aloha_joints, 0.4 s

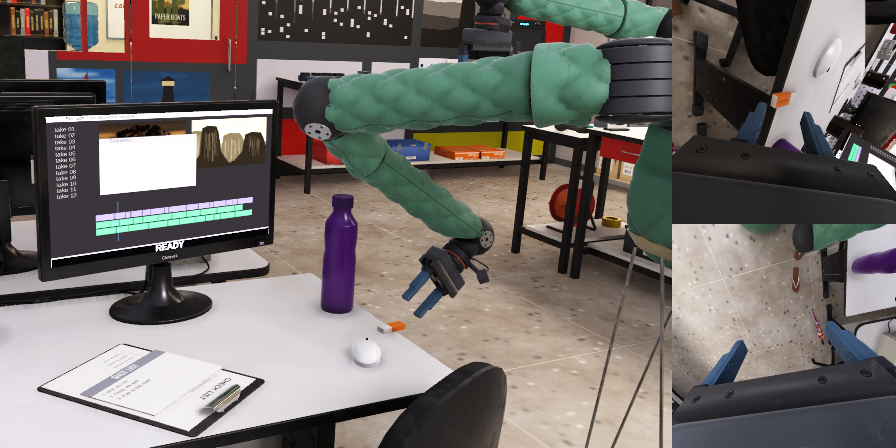R joints 99 24 -84 103 100 -97 81, 702 57 1246, 0 0 -100, 0 100 0, 110. L joints 81 40 -127 118 65 -107 96, 521 322 790, -10 77 -64, -9 63 77, 49. Torso joints 755. Camera -815 1244 1377, 85 -46 -25, -46 -89 5
[1.419, 0.702, -2.225, 2.055, 1.133, -1.870, 1.682, 0.44, 1.732, 0.414, -1.467, 1.804, 1.747, -1.699, 1.410, 1.00, 0.755]

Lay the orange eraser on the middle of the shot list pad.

[1.359, 0.634, -2.265, 1.951, 1.131, -1.920, 1.698, 0.44, 1.732, 0.413, -1.467, 1.806, 1.746, -1.699, 1.412, 1.00, 0.755]
